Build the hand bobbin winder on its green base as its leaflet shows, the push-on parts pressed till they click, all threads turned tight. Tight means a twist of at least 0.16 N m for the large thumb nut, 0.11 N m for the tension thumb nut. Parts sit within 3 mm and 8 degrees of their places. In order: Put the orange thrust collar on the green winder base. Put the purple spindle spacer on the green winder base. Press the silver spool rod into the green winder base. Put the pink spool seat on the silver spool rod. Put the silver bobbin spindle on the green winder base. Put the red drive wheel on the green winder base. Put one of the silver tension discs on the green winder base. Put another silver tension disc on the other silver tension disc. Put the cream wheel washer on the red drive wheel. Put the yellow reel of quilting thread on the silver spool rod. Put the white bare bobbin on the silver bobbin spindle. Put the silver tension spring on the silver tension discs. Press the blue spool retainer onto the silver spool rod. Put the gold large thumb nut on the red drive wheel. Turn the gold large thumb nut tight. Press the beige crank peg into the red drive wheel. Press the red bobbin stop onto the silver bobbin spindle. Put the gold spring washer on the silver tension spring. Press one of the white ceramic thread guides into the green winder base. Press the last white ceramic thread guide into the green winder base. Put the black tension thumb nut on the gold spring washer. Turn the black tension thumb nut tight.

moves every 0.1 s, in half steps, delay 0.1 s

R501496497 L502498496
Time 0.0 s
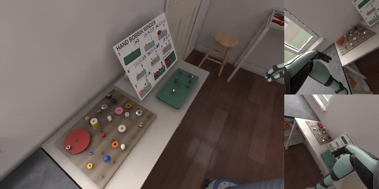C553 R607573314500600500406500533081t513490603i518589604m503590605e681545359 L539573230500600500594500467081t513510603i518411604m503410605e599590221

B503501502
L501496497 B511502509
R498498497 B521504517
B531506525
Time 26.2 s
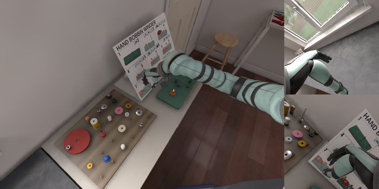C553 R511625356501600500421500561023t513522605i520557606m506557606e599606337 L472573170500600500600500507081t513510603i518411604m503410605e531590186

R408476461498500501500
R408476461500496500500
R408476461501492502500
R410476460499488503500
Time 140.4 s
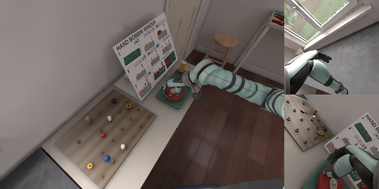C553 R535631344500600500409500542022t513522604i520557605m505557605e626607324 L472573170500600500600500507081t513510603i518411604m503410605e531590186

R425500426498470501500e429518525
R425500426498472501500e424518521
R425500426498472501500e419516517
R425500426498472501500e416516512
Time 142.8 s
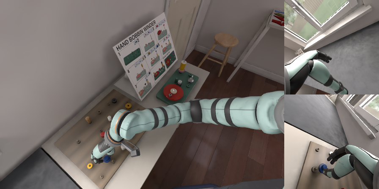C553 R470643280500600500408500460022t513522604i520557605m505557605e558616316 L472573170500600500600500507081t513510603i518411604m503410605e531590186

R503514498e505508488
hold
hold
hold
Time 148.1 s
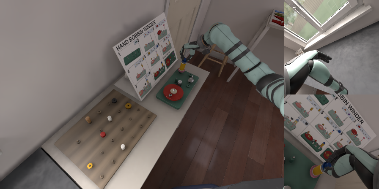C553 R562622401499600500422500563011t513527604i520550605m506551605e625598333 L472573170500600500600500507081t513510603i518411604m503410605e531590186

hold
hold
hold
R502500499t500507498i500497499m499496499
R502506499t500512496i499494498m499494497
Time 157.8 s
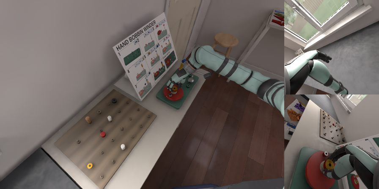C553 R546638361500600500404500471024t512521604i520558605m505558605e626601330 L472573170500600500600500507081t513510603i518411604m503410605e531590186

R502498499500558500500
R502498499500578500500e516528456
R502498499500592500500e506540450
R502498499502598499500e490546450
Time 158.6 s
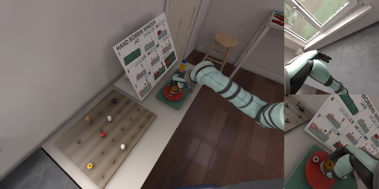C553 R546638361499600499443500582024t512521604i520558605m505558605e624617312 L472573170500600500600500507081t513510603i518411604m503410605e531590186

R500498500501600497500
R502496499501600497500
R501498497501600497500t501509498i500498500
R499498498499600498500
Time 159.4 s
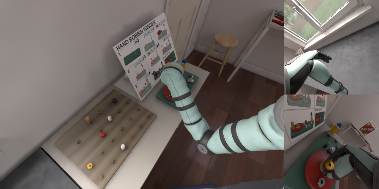C553 R546638361499600500574501567024t511521604i520557605m505557605e567630291 L472574170500600500600500507081t513510603i518411604m503410605e531590186

hold
Rt503508498i499497499
hold
R502498499t502506499m500498499
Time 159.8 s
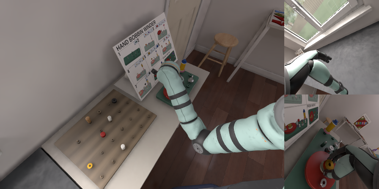C553 R546638361500600501580500560024t512521604i520558605m505557605e562628290 L472573170500600500600500507081t513510603i518411604m503410605e531590186

R500498500500496500500t500502500i500499500m500499500
R502498499498492501500t499499500i501500500m500501500
R502498499498480501500t499499500i500501500m500501500
R502498499500464500500t500498500i500502500m500502500
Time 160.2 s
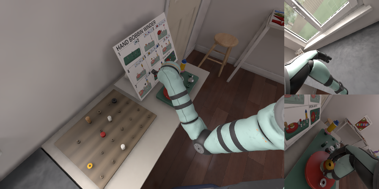C553 R546638361500600500577500564026t511520604i520558605m505558605e563629291 L472573170500600500600500507081t513510603i518411604m503410605e531590186

R502496499500438500500t500498500i500503500m500503500
R502496499501414502500t500498500m500502500e625514529
R503496498501404502500i500502500
R503496498498400501500t501499500e654478554
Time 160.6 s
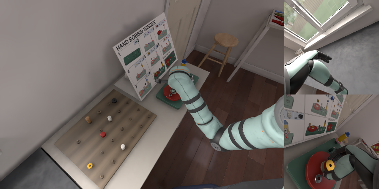C553 R545638362501600501534499594031t511517604i520561605m505561605e582632295 L472574170501600500600499507081t513510603i518411604m503410605e531590186

R503496498497400502500m500501500
R503498498497400502500
R502496499499400503500
R502496499498400504500
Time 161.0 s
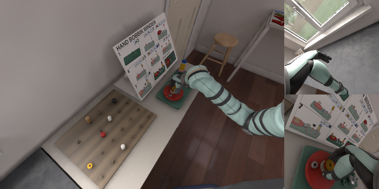C553 R546638361502600500459500591032t512517604i520562605m505562605e613624307 L472573170500600500600500507081t513510603i518411604m503410605e531590186

R503496498498402504500
R503494498499402503500e551436544
R503494501499400503500e525444548
R501494502498400504500e505452553
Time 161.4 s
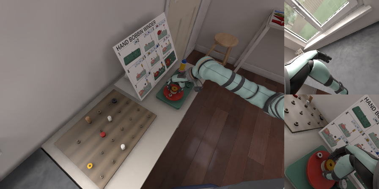C553 R546638361502600501407501538033t512517604i520562605m505562605e630608319 L472573170500600500600500507081t513510603i518411604m503410605e531590186

R501494502498402504500
R501496502498402501500e468468556
R500494500498402501500
R502494499498402501500
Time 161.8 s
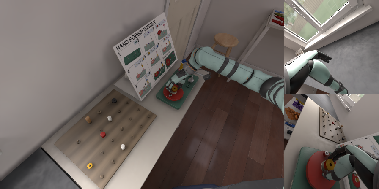C553 R546638361501600500407501464033t512517604i520562605m505562605e628599330 L472573170500600500600500507081t513510603i518411604m503410605e531590186

R502494499500400500500
R500494500500400500500e429468553
R500494500500400500500
R500494500500404500500
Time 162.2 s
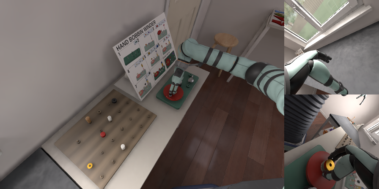C553 R546638361500600500457500410033t512517604i520562605m505562605e615592342 L472573170500600500600500507081t513510603i518411604m503410605e531590186

R502494499500420500500
R502494499500440500500
R502494499500468500500
hold
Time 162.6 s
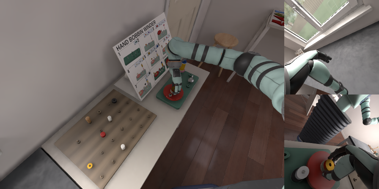C553 R545638361500600499510499401033t512517604i520562605m505562605e603585348 L472573170500600500600500507081t513510603i518411604m503410605e531590186

hold
Rt501502500i500497500m500498500
R502496499502504499500i500499500m500499500
R502496499502508499500t501511498i499495499m500495499
R502496499500516500500t500503500i500497500m500497500
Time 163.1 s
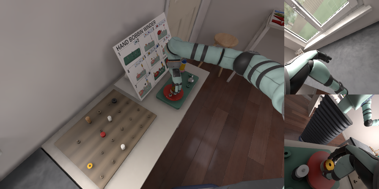C553 R546638361500600500511500401030t513518604i520560605m505561605e602585349 L472573170500600500600500507081t513510603i518411604m503410605e531590186

R501496497500532500500t500507498i500496499m500496499
R502498496500550500500t502516496i499491498m500493498e529524483
R503498498501574502500t503525492i498488497m500490496
R502496496501596502500
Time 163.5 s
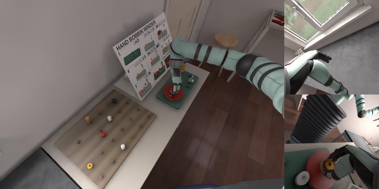C553 R546638361501600500486500401024t512521604i520558605m505558604e606587347 L472573170500600500600500507081t513510603i518411604m503410605e531590186

R502496496500604500500t504525491i498487496m500490496
R502498496500606500500t504522493i499489497m500491497e566540443
R501498497501608502500t504518495i499491498m500493498
R501496497501608502500t504514496i499493499m500495499e556534437
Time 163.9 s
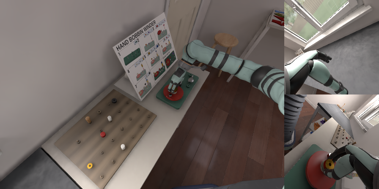C553 R546638361501600500421501438022t511522604i520557605m506557604e622595337 L473573170500600500600500507081t513510603i518411604m503410605e531590186

R502498496501606502500t503510497i499495499m499497499
R501498497501606502500t503507498i499496499m499498499e530534443
R501498497501606502500t503505499i499497499m500499500e509546444
R501498497501606502500t503507499e486556448
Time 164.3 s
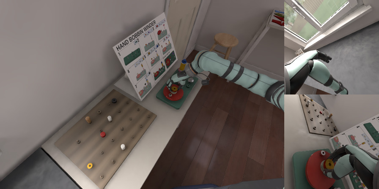C553 R546638361501600500401501516024t512521604i520558605m505557604e632601325 L472573170500600500600500507081t513510603i518411604m503410605e531590186

R501496497501606502500t502511498i499494499m500496500
R499496498503608501500t502516496i499492498m500494498e435572457
R499498498502608499500
R499496498502606499500t502513497
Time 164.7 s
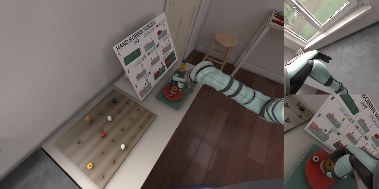C553 R546638361500600499444500583024t513521604i520557605m505557605e625615314 L472573170500600500600500507081t513510603i518411604m503410605e531590186

R499496498502606499500t502511497i499494499m500497499
R500496500501608497500t502510498i499496500m500498500
R499496498501608497500t503509498m500499500
R499496498501604497500t503509498i500498499
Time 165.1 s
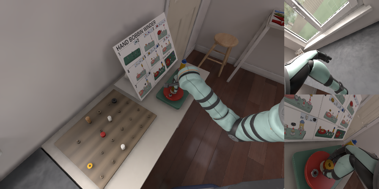C553 R546638362499600499522501598024t512520604i520556605m505556605e595630301 L472573170500600500600500507081t513510603i518411604m503410605e531590186

R499496498500586496500t503507499i500498499
R501496497500564496500t503505499i500499499m500499500
R501496497501534497500t503506499m500499500
Rt503508499i500497500
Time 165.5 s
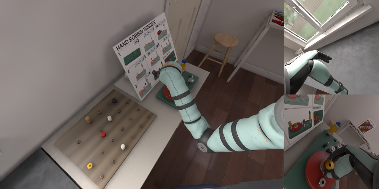C553 R546638361499600499577501564025t513520604i520557605m505557605e565629292 L472574170500600500600500507081t513510603i518411604m503410605e531590186

R501496497502502499500t503511498i499495499m500497499
Rt502512497m500496498
Rt502509498m500497499
Rt501506498i499496499m500498499
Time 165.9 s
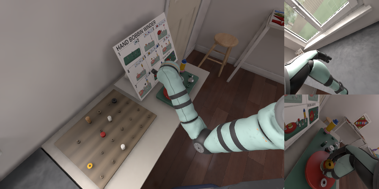C553 R546638361500600500580500560024t513521604i520558605m505558605e563628291 L472573170500600500600500507081t513510603i518411604m503410605e531590186

Rt502505499i500497499
R502496499500492500500t501503500i500498500m500499500e516506507
R502496499500476500500t500501500i500499500m500499500
R503496501500452500500t500499500i500501500m500501500
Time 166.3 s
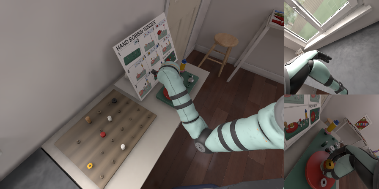C553 R546638361500600500577500564025t514520605i520558605m505558605e565629292 L472574170500600500600500507081t513510603i518411604m503410605e531590186

R503496501500424500500t500499500i500502500m500502500
R502496499501408502500t499498500i500503500m500502500e645502543
R503496498499402503500t499498500m500502500
R506498499498400501500
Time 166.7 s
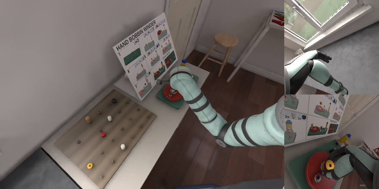C553 R545638362501600501528499596030t513518605i520561606m505560605e587631298 L472573170501600500600499507081t513510603i518411604m503410605e531590186

R503498498498398501500e656434569
R501496497497398502500
R503496498497400502500
R503494498498400504500
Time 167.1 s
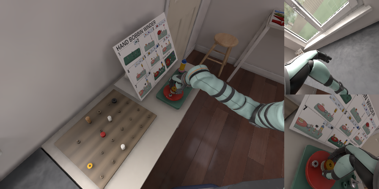C553 R545638361502600500453501588032t513517605i520561606m505561605e619618313 L472573170500600500600500507081t513510603i518411604m503410605e531590186

R503494501498400504500e561426541
R503494501499398503500m500501500
R503494501500400504500e515440547
R502494503499402503500e492458546
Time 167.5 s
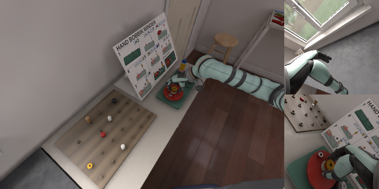C553 R546638361502600500405502530032t513517605i520561606m505562605e633601324 L472573170500600500600500507081t513510603i518411604m503410605e531590186

R501494502499400503500
R500494500498400504500e457474553
R500494500498400501500
R500494500500400500500
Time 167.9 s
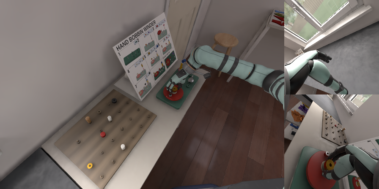C553 R546638361500600500410500456032t513517605i520561606m505562605e628593334 L472573170500600500600500507081t513510603i518411604m503410605e531590186

R500496500500400500500e428476551
R500494500500400500500
R500494500500400500500
R501494502500410500500
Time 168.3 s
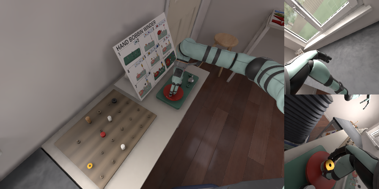C553 R546638361500600500466500406032t513517605i520561606m505562605e614588345 L472573170500600500600500507081t513510603i518411604m503410605e531590186

R501494502500428500500
R502494499500452500500
hold
R503496498502496499500
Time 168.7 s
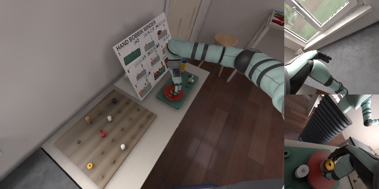C553 R546638361500600499512499401032t513517605i520561606m505562605e602583350 L472574170500600500600500507081t513510603i518411604m503410605e531590186

hold
R502496499
R502496499500502500500t500502500i500498500m500498500
R501496497500504500500t500508499i500496499m500497499
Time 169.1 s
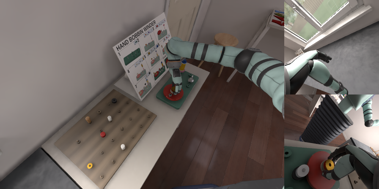C553 R546638361500600500512500401032t513517605i520561606m505562605e602582350 L472573170500600500600500507081t513510603i518411604m503410605e531590186

R501496497500506500500t500502500i500497500m500498500
R502496499500510500500t500504499i500498499m500498499
R503496498500522500500t501514496i499493498m500494498
R503496498500540500500t502523492i498488497m500490496e525516488
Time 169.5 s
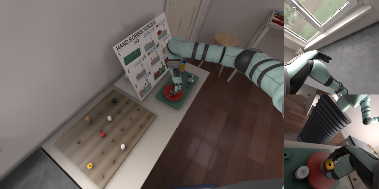C553 R546638362500600500505500400026t513520604i520559605m505559605e603583350 L472573170500600500600500507081t513510603i518411604m503410605e531590186

R501496497500562500500t503525491i498488497m500489496
R502496496500586500500i498487497
R502496496501602502500
R501496497501606502500t503522493i499489497m499491498e574538448
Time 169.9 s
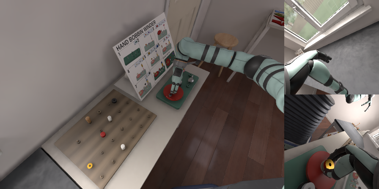C553 R546638361501600500452500412023t512522604i520557605m506557604e612587346 L472573170500600500600500507081t513510603i518411604m503410605e531590186

R501496497501606502500t503517495i499492498m499493499
R501498497501606502500t502513497i499494499m500496499
R501498497501606502500t502509498i499496499m500498499e555520447
R502498499501606502500t502506499i499497500m500499500e542526448
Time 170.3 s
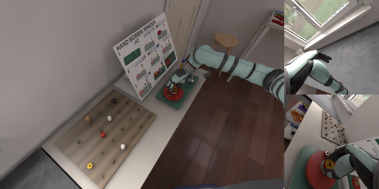C553 R546638361501600500403501475023t512521604i520557605m505557605e628593335 L472573170500600500600500507081t513510603i518411604m503410605e531590186

R501498497501606502500t502505499i499498499m500499500e525534451
R501498497500606500500t502504499i499498499m501500500e501550453
R501498497500606500500
R501496497503606501500t502506499i500497499m500498499e454574460
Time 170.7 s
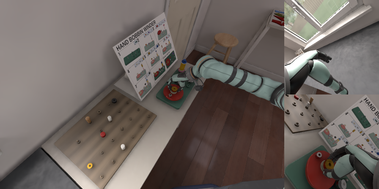C553 R546638361501600499416501554025t513521604i520558605m506558605e634600324 L472573170500600500600500507081t513510603i518411604m503410605e531590186

R499496498503606501500t502511498i499494499m499495499
R499496498502606499500t502518495i499491498m499492497
R500496500501606497500t503521493i499490497
R500496500501608497500t503519495i499491498m500493498
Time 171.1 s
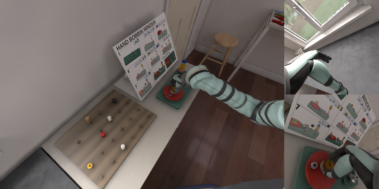C553 R546638361499600499481500598023t513521604i520557605m505557604e620617315 L472573170500600500600500507081t513510603i518411604m503410605e531590186

R500496500501608497500t502517496i499493499m500495499
R500496500501606497500t502515496i499494499m500497499
R499496498500594496500t503512497i499497499m500499499
R501496497500576496500t504509498i499499500m500499500
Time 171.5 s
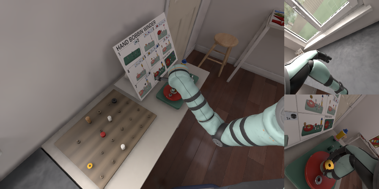C553 R546638362498600500558502581023t511520605i520556605m505556605e584631299 L472574170500600500600500507081t513510603i518411604m503410605e531590186

R501496497500550496500t504507499m500499500e412484475
R501496497500520496500t503505499i500499500m500500501
R499496498501504497500t502504499
hold
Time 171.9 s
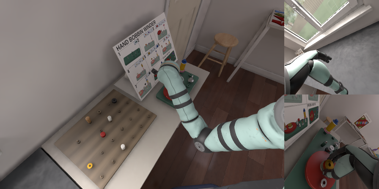C553 R546638361500600500580500560025t513520605i520558606m505558605e565628292 L472573170500600500600500507081t513510603i518411604m503410605e531590186

Rt501503499m500500499
Rt501503500
Rt501505499m500499499
Rt501508499i499496499m500497499
Rt501511498i499494499m500495499
hold
Rt502509498
Rt501507499i499496499m500497499
R502498499500498500500t501504499i500497499m500498499
R502498499500484500500t500502500i500499500m500499500
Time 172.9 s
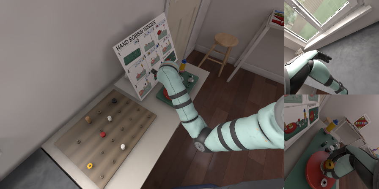C553 R546638361500600500580500560024t513521605i520558606m505558605e564628292 L472573170500600500600500507081t513510603i518411604m503410605e531590186

R502496499500466500500t500500499i500501500m500501500
R503496501501438502500t500499500i500501500m500501500
R503498501501414502500t500498500i500502500m500502500
R503498498498402501500t500498500i500503500m500503500e656492553
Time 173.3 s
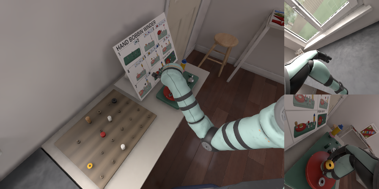C553 R545638362500600501561499580027t513520604i520559606m505559605e576631295 L472574170501600500600499507081t513510603i518411604m503410605e531590186

R503496498498400501500t499498500i500503500
R503496498498400501500t499498500m500501500
R503496498498400501500
R503496498498398504500
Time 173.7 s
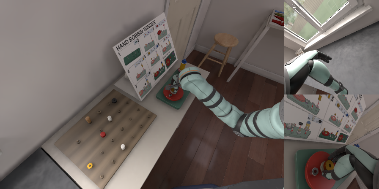C553 R545638362501600501490499599032t513517605i520562606m505562605e609625309 L473573170500600500600500507081t513510603i518411604m503410605e531590186

R503496498498398504500i500501500
R502494499498400504500
R502494499498400504500i500500499e547428542
R503494501499400503500i500499500
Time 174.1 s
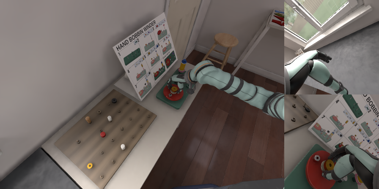C553 R545638361501600500423501564033t512516605i520563606m505562605e631606321 L472573170500600500600500507081t513510603i518411604m503410605e531590186

R502496503499402503500t500501500e502448547
R501496502499402503500e480464546
R500494500499400503500e463476547
R500494500498400501500
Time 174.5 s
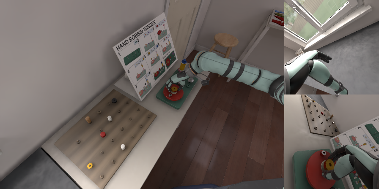C553 R546639361501600501400501493032t513517605i520562606m505562605e632595330 L472573170500600500600500507081t513510603i518411604m503410605e531590186

R502494499498400501500
R500494500498400501500
R500494500500400500500e424476549
R500494500500400500500
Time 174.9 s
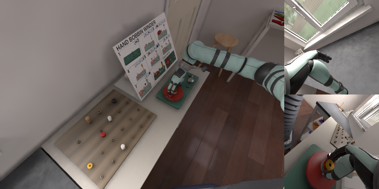C553 R546638361500600500433500426032t513517605i520562606m505562605e620589341 L472573170500600500600500507081t513510603i518411604m503410605e531590186

R500494500500404500500
R503494501500420500500
R503494501502440499500
R502494499502466499500
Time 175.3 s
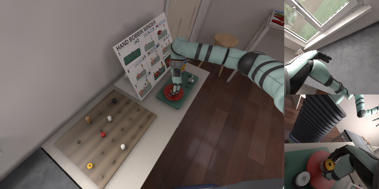C553 R545638361499600499497499400032t513517605i520562606m505562605e605584349 L472573170500600500600500507081t513510603i518411604m503410605e531590186

hold
hold
hold
R502496499500502500500t500502500i500498500m500498500
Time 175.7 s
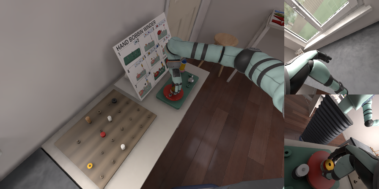C553 R546638362500600500512500401032t513517605i520562606m505562605e602582350 L472573170500600500600500507081t513510603i518411604m503410605e531590186

R502496499500504500500t501508499i500495499m500497499
R501496497500508500500t500502500i500497500m500498500
R501496497500516500500t500505499i500496499m500498499
R503496498500532500500t501514496i499492498m500494498
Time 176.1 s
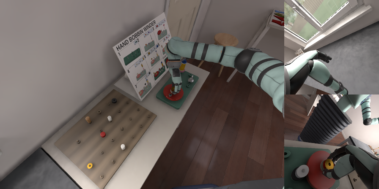C553 R545638362500600500507500400027t513520605i520559606m505559605e602582350 L472573170500600500600500507081t513510603i518411604m503410605e531590186

R503498498500550500500t502524492i498487496m500489496e533518485
R501496497500574500500
R502496496500596500500i498488497
R502496496501604502500t503520493m500492497e575534454
